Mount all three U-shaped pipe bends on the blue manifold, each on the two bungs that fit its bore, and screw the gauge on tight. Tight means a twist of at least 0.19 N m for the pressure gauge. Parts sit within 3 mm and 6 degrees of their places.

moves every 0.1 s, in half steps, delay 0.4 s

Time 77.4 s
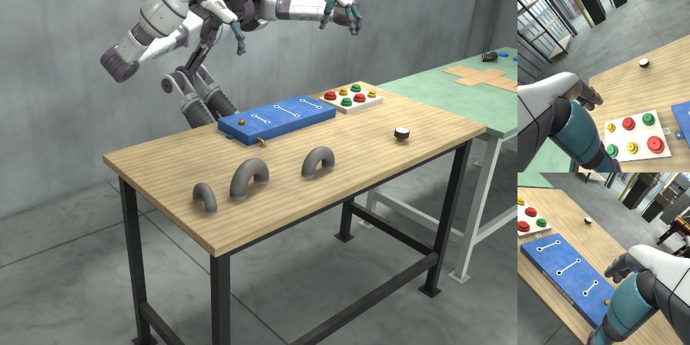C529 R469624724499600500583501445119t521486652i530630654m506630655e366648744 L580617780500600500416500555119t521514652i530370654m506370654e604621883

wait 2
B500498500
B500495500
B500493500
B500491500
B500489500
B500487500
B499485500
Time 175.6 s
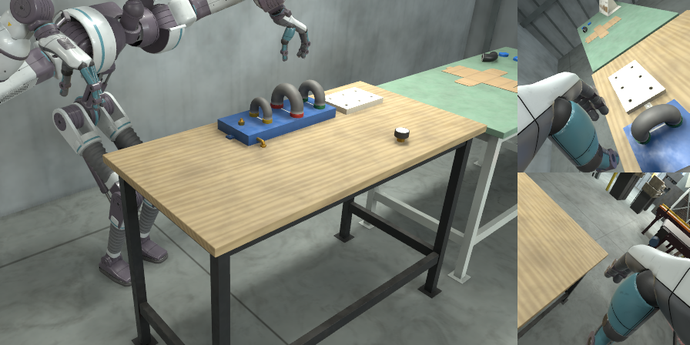C529 R378624588499600500584501445119t521486652i530630654m506630655e272645610 L534637751499600499423499436065t521484653i534399655m509399655e500584847

Re492488518 Le500470500
Re492486518 Le501466498
Re489484520 Le499466497
R500500500e490484518 Le499468497
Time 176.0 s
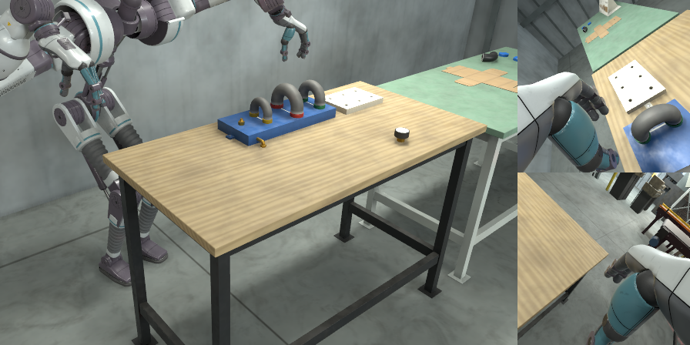C529 R378625588499600500584501445119t521486652i530630654m506630655e270643614 L534637751499600499423499436065t521484653i534399655m509399655e500578847

Re492486518 Le499468497
Re492486518 Le499466497
R500498500e492484518 L500498500e499464497
R500500500e492484518 Le497466497
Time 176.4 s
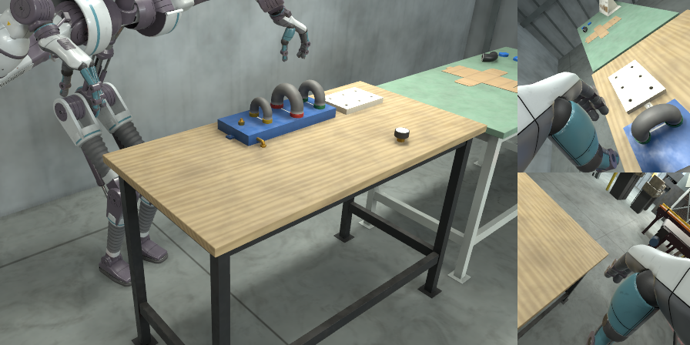C529 R378625588499600500584501445119t521486652i530630654m506630655e268639618 L534637751499600499423499436065t521484653i534399655m509399655e500571847

Re493486515 Le499472497
Re496492511 L499498502e499482497
R500498500 Le498488499
R500496500 L500496500
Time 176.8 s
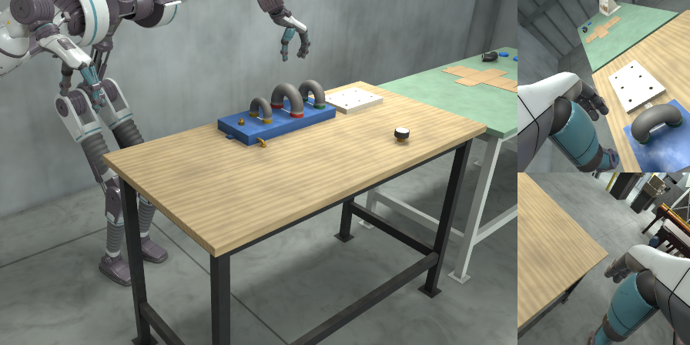C529 R378625588499600500584501445119t521486652i530630654m506630655e266636621 L534637751499600499423499436065t521484653i534399655m509399655e500563846

hold
hold
hold
hold
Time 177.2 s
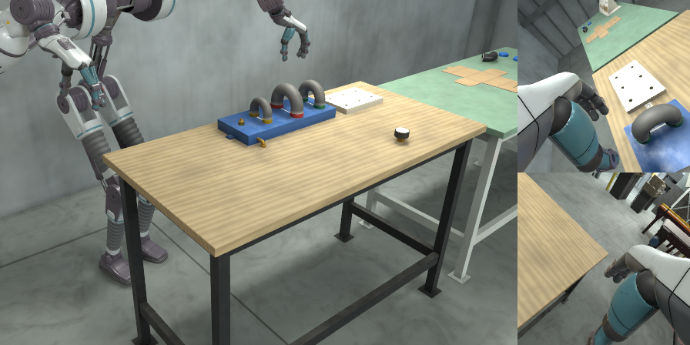C529 R378624588499600500584501445119t521486652i530630654m506630655e265634623 L534637751499600499423499436065t521484653i534399655m509399655e500561845

hold
B506502500
B519507500
B534512500
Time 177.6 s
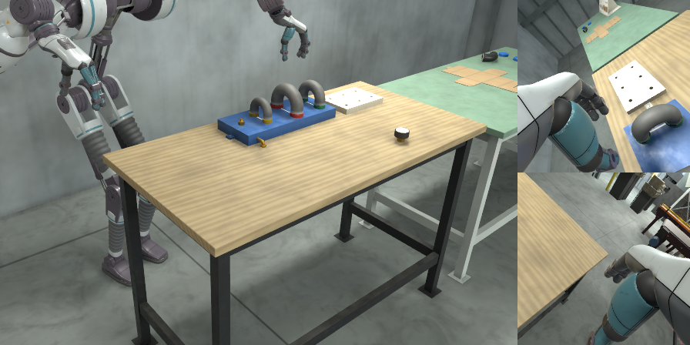C529 R378624588499600500584501445119t521486652i530630654m506630655e265635623 L534637751499600499423499436065t521484653i534399655m509399655e500561845

B546516500
B553518500
B554518500
B548516500
B537513500
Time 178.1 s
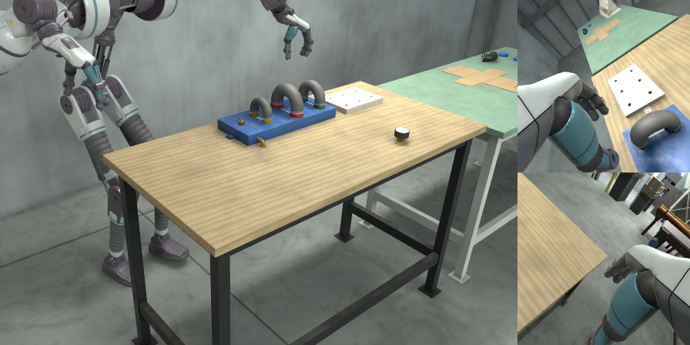C529 R386624586500600500584500445119t521486652i530630654m506630655e278635620 L542636749500600499423499436065t521484653i534399655m509399655e512561843

B522508500
hold
L491494503
hold
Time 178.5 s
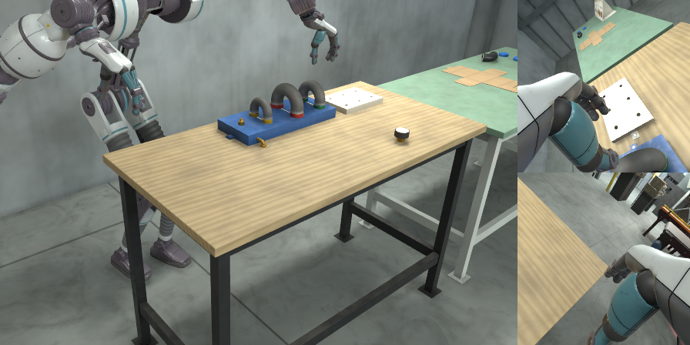C529 R410625580499600500584501445119t521486652i530630654m506630655e299634614 L567638743499600499423499436065t521484653i534399655m509399655e533561837

hold
hold
L507504498500500500500
hold
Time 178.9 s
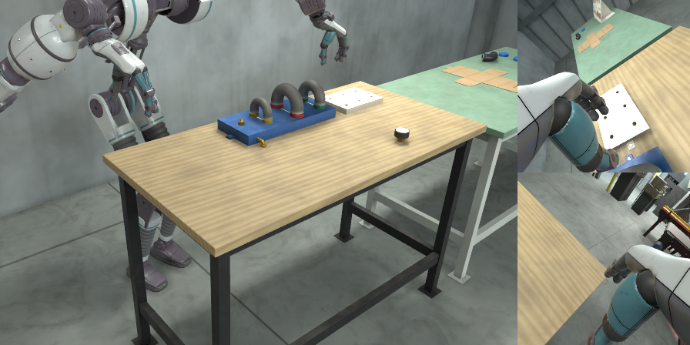C529 R413624579499600500584501445119t521486652i530630654m506630655e300634614 L569637743499600499423499436065t521484653i534399655m509399655e535561837

L497498501
hold
hold
L509504492500504500500
